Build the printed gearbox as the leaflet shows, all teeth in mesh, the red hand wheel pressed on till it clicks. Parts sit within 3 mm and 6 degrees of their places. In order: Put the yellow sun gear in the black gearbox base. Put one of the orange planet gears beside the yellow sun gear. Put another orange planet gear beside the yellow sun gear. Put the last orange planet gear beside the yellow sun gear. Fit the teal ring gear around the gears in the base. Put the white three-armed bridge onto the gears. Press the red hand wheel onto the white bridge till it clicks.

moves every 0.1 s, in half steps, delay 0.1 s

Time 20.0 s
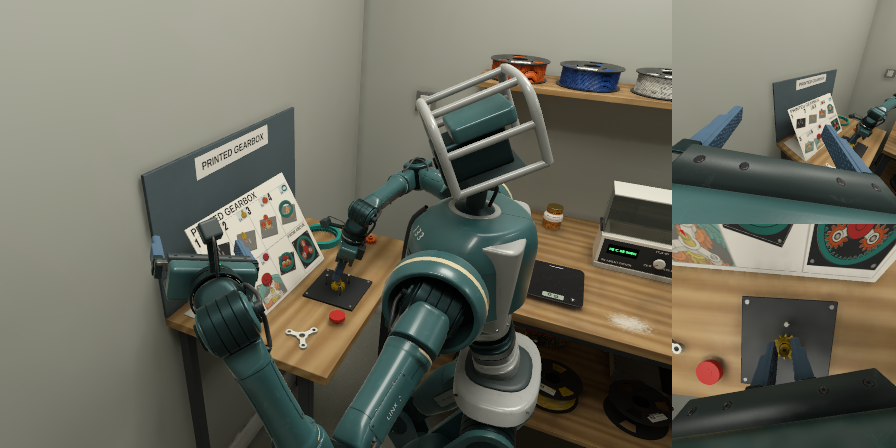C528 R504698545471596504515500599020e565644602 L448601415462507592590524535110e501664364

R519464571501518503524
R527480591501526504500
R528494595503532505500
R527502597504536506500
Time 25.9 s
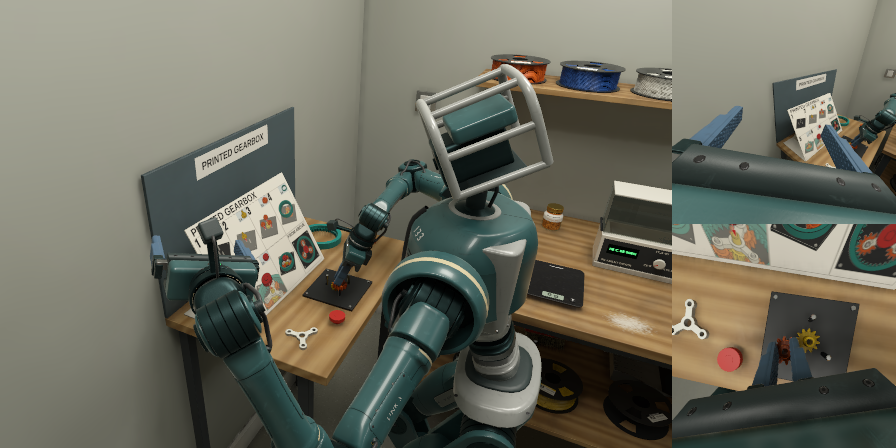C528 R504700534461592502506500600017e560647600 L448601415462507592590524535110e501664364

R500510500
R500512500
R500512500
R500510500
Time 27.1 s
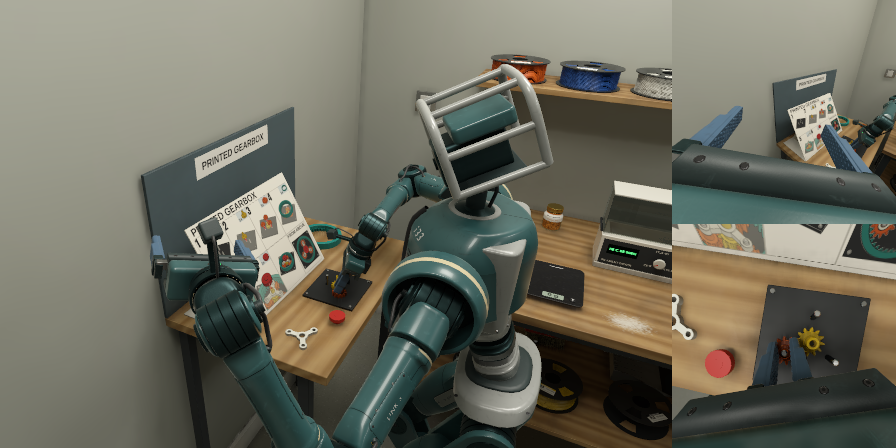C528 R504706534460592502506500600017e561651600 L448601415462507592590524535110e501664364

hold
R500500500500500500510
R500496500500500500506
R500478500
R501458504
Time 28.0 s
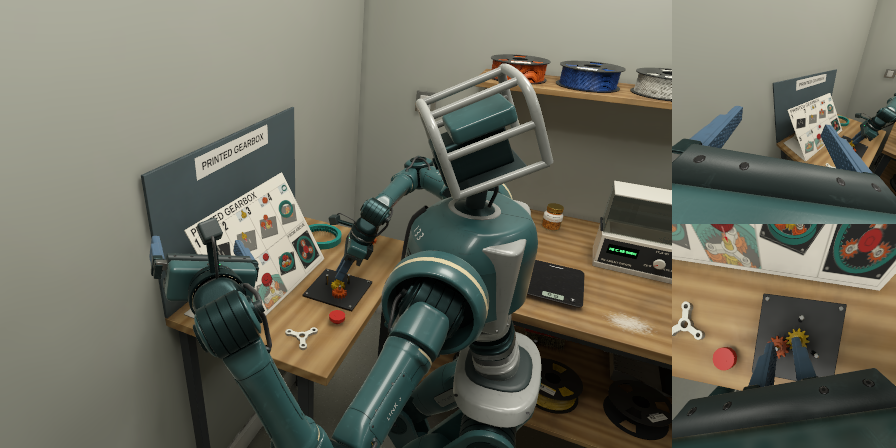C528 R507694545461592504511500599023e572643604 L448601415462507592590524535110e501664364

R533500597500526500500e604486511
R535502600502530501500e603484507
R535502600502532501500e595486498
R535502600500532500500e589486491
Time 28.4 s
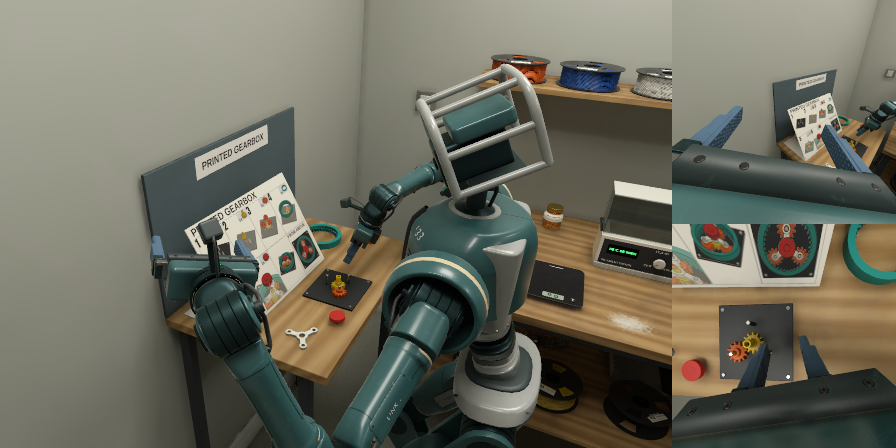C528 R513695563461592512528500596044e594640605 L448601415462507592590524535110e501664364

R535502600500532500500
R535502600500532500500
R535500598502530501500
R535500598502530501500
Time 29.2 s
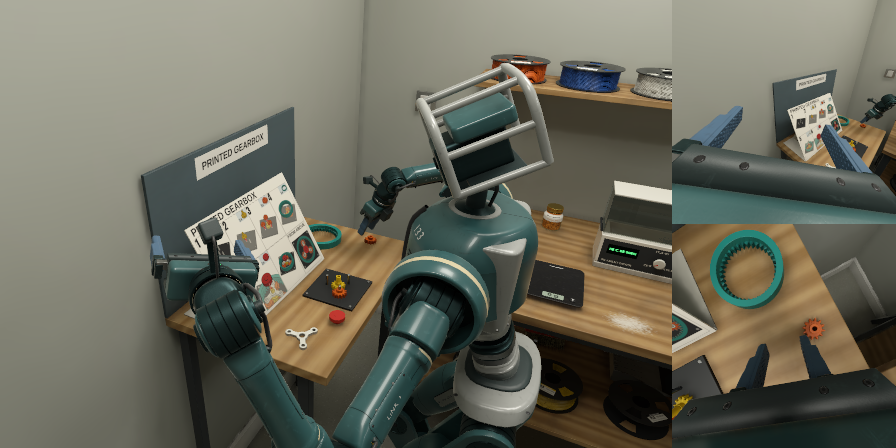C528 R529696608470591528569501572044e619635599 L448601415462507592590524535110e501664364

R518538548501512498500
R508538520
R501526503
hold
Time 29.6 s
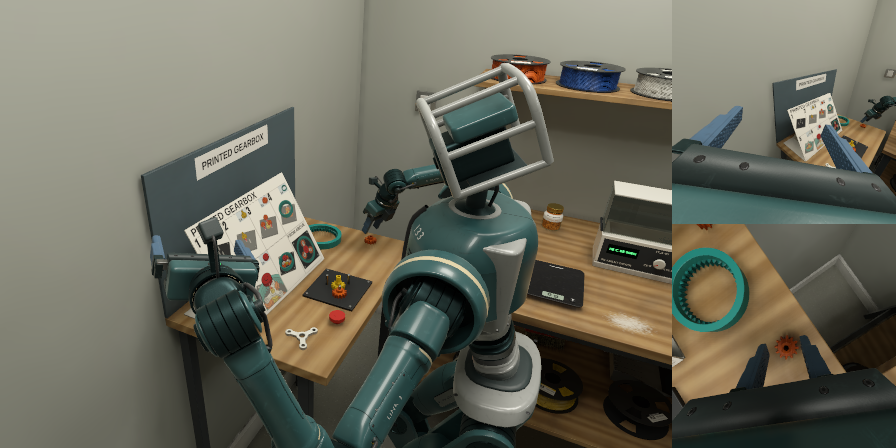C528 R531703614473592529573500568044e619635599 L448601415462507592590524535110e501664364

hold
hold
R497514501500500500490
R497526501
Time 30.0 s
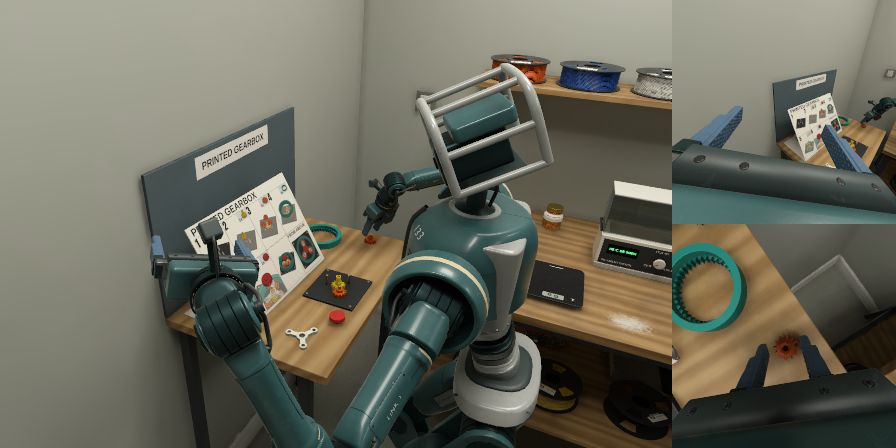C528 R531705614473591530573500568043e619635599 L448601415462507592590524535110e501664364

R498526499
R500516500
R500506500
hold
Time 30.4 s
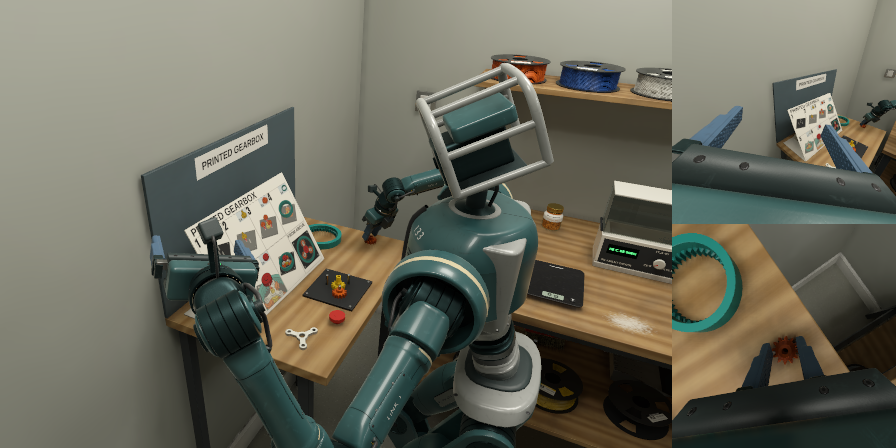C528 R531709614473592530573500568034e618635600 L448601415462507592590524535110e501664364

R500500500500500500466
hold
hold
hold
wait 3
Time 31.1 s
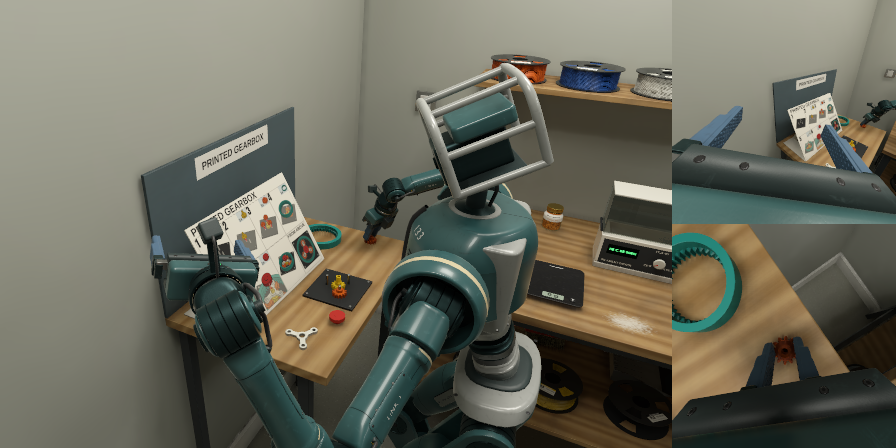C528 R531709614473592530573500568018e618635600 L448601415462507592590524535110e501664364

hold
hold
hold
R498496499
R498478499
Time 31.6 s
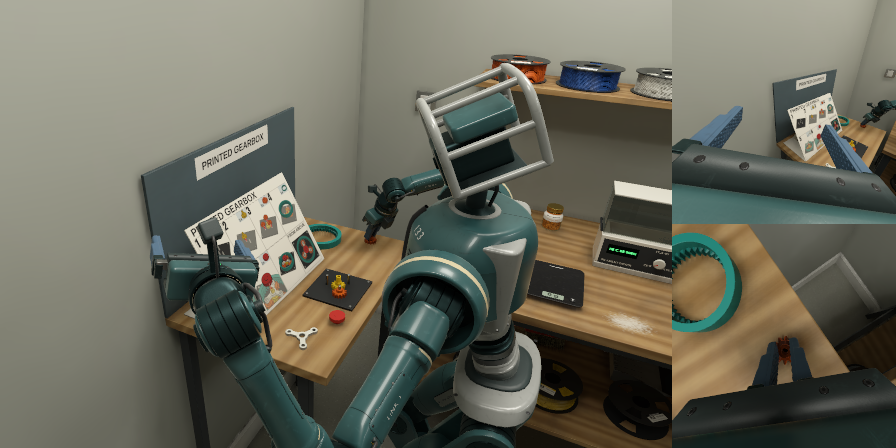C528 R531708614473592530573500568017e618635600 L448601415462507592590524535110e501664364

R499454497
R492432485500496500500
R483424467500494500500
R468446443500490500500
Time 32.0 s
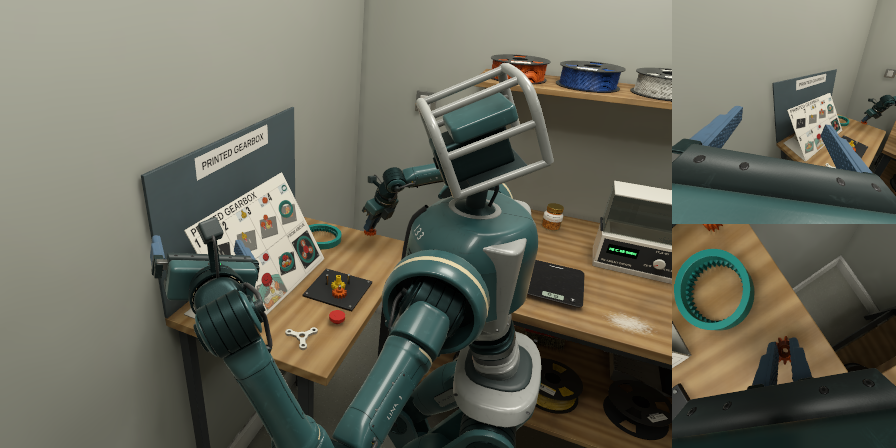C528 R529695611472591529571500570017e619634599 L448601415462507592590524535110e501664364

R457476420500486500500
R450494410500484500500
R448500407500484500500
R448502407500484500500e422512521 Le500502500
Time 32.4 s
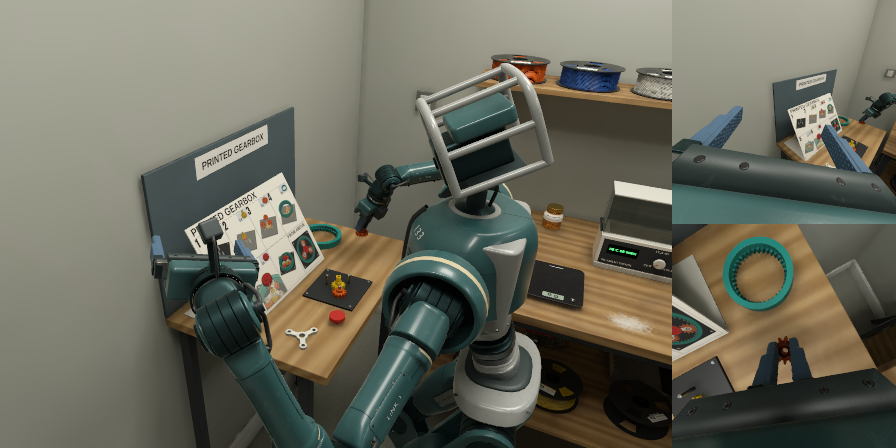C528 R518692590468591526562500578017e607637603 L448601415462507592590524535110e501664364

R448502407499484502500e415508516
R448500407499484502500
R451502406498484499500
R448502407498484499500
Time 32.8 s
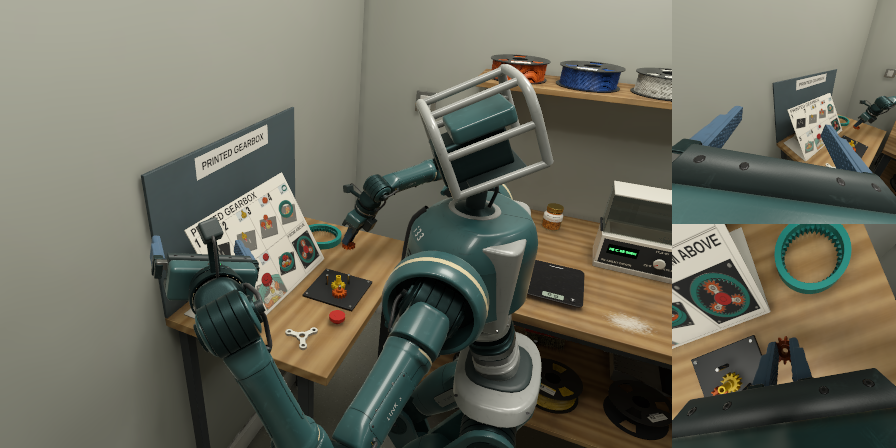C528 R508692572466591522554500584017e588640606 L448601415462507592590524535110e500664364

R448504407500484500500
R452504410500486500500
R454506415500490500500e399510475
R466512436e423508477
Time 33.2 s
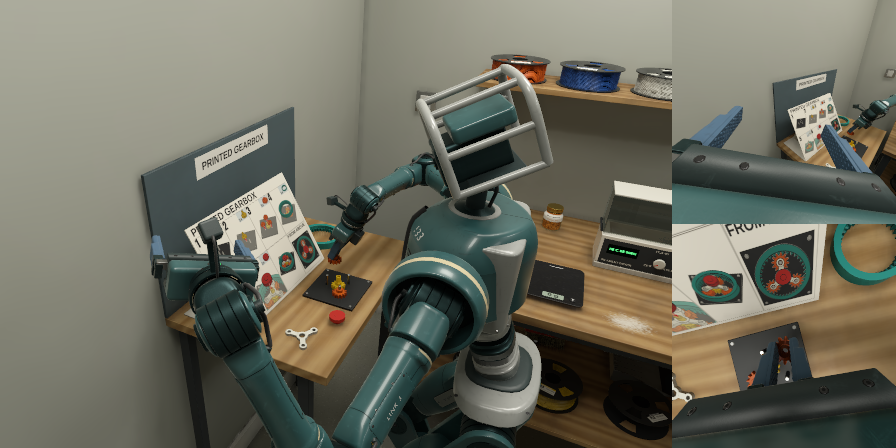C528 R498693553464591519545500589017e565643602 L448601415462507592590524535110e500664364

R480518460499498502500e455510483
R491514482
R497506495
hold
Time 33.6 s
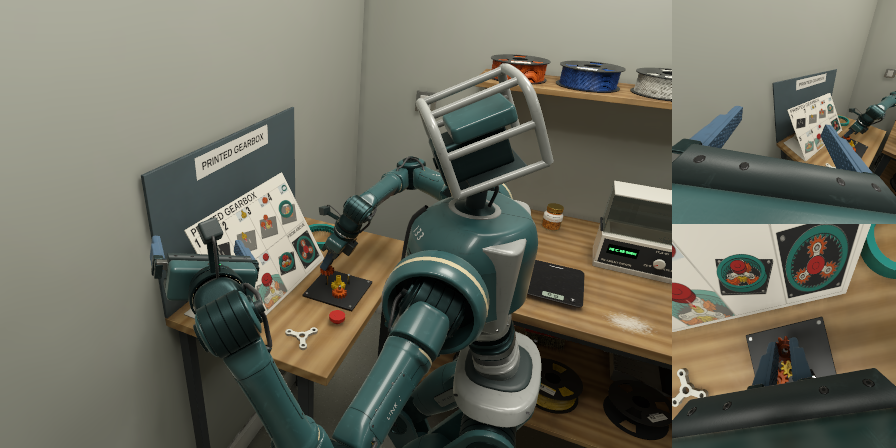C528 R495696548463591518544500590017e559644600 L448601415462507592590524535110e500664364

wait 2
R500504500
R499508502501498498500
R499510502
R500510500
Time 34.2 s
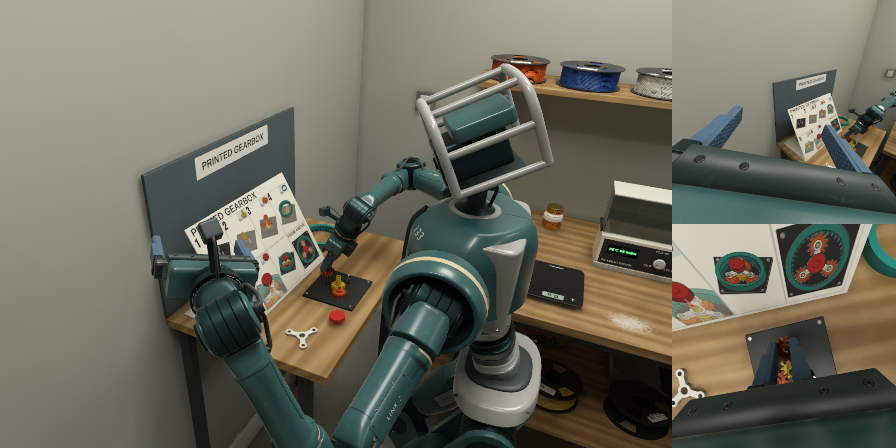C528 R495697548464591518544500590017e559645600 L448601415462507592590524535110e500664364

R501512498
R500512500
R500510500
R500510500
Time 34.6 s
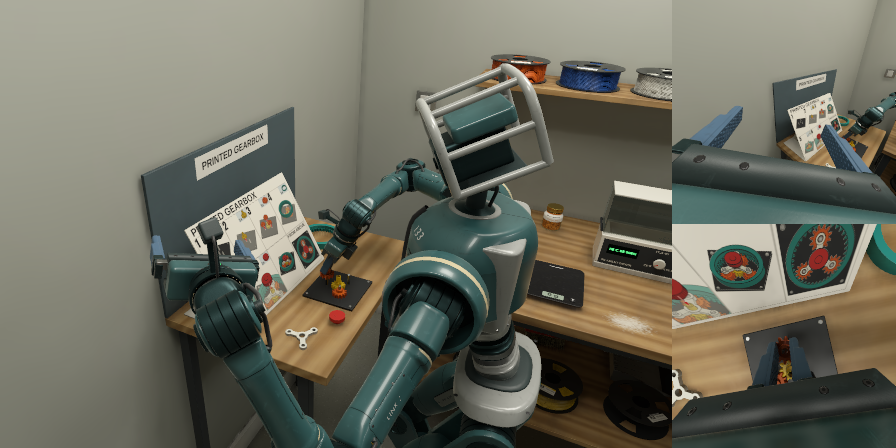C528 R495700548464591518543500590017e559646600 L448601415462507592590524535110e500664364

R500510500
R500512500
R500512500
R500510500
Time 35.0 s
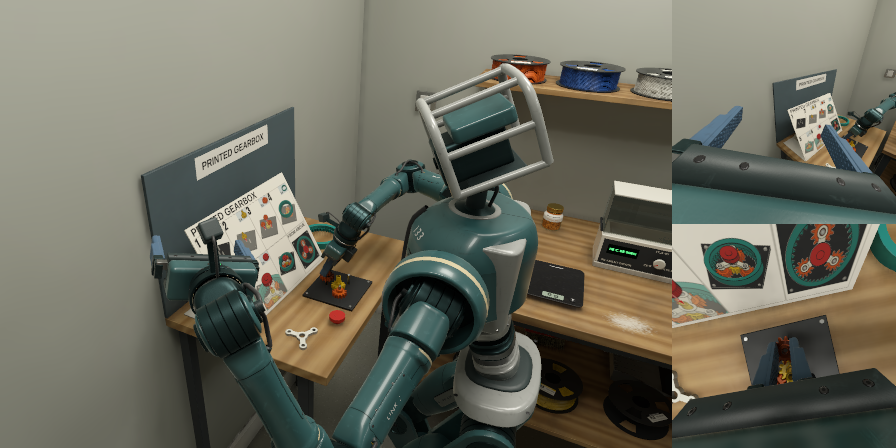C528 R495702548464591518543500590017e559647599 L448601415462507592590524535110e500664364

R500510500
R500510500
R500510500
R500510500
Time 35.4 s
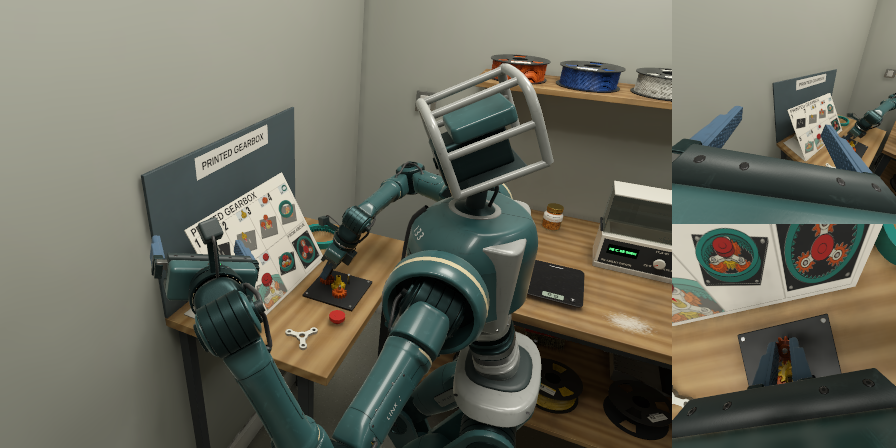C528 R495704548464591518544500590017e559649599 L448601415462507592590524535110e500664364

R500510500
R500510500
hold
hold
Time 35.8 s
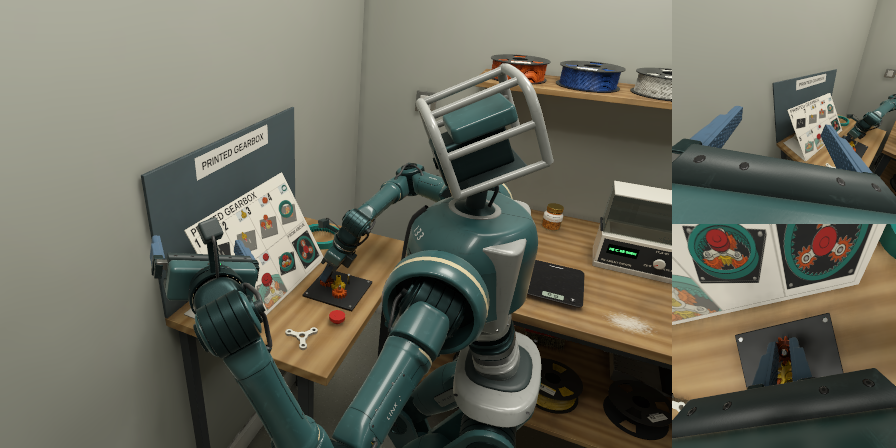C528 R495706548464591518544500590017e559650599 L448601415462507592590524535110e500664364

hold
R500500500500500500510
R500496500500500500506
R499474502
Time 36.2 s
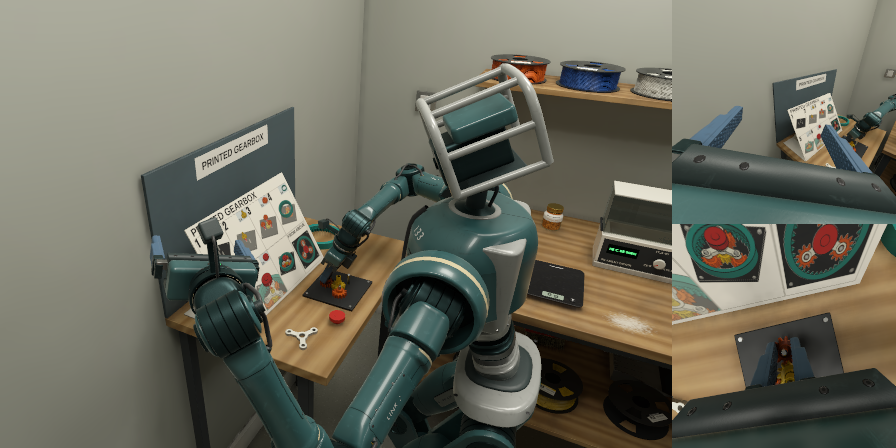C528 R495706548464591518544500590022e559649599 L448601415462507592590524535110e500664364

R500452506
R501444534
R503450568500502500500
R505470594501506503500e574470524
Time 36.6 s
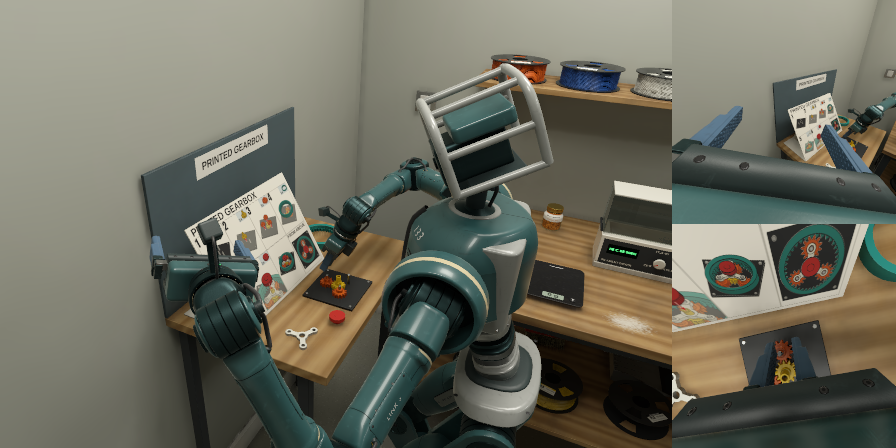C528 R495694558464591518544500590023e565644602 L448601415462507592590524535110e500664364

R505492607501508503521
R505500611503510503500
R503500613503512503500
R497500613503512505500
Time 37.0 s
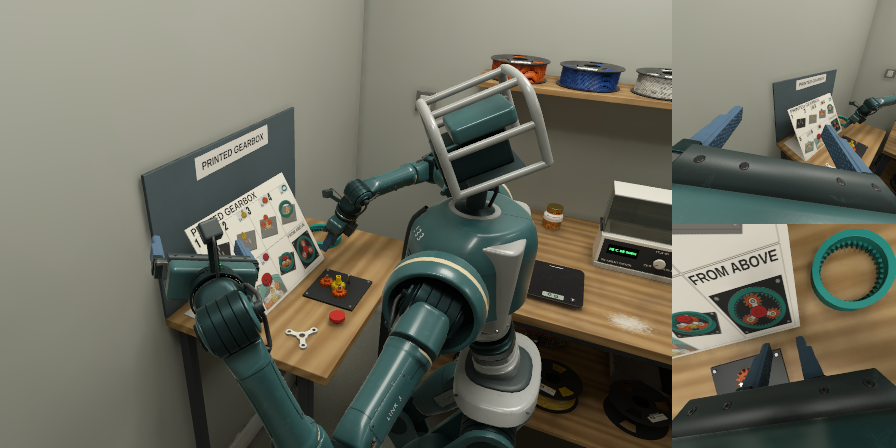C528 R496694579463590522550499586043e581641605 L448601415462507592590524535110e500664364

R493502611503512505500
R487502611503512503500
R481500609503512503500
R473500609503512505500e494496500
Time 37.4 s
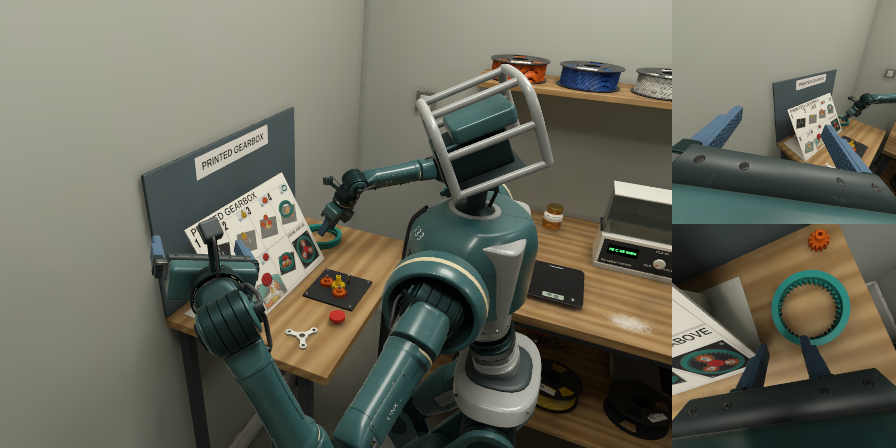C528 R493695603463589527558500582044e587641606 L448601415462507592590524535110e500664364

R465500606504512506500e481496500
R456498601505512504500
R447500596503512503500
R440500594503512505500
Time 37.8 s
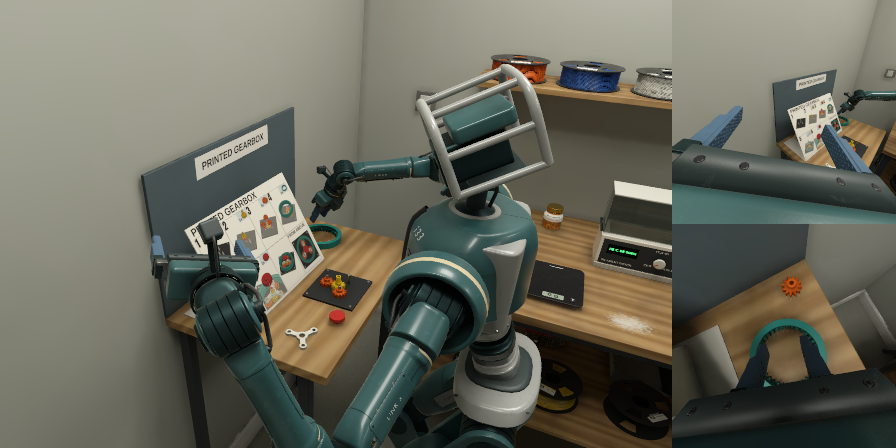C528 R484694625463587532565500576044e580641605 L448601415462507592590524535110e500664364

R437504589503510505500
R437514582503508503500
R442526574504506501500
R464538545504504501500
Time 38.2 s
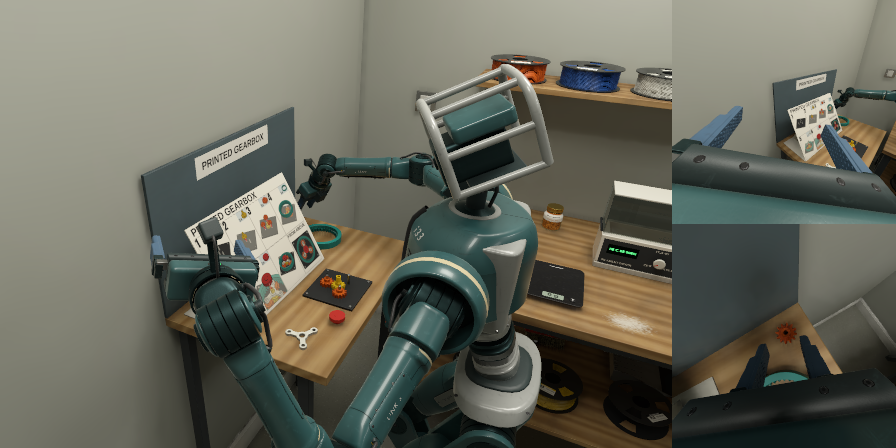C528 R471697643463586536570500572044e563644602 L448601415462507592590524535110e500664364

R484542518
R495528503
hold
hold
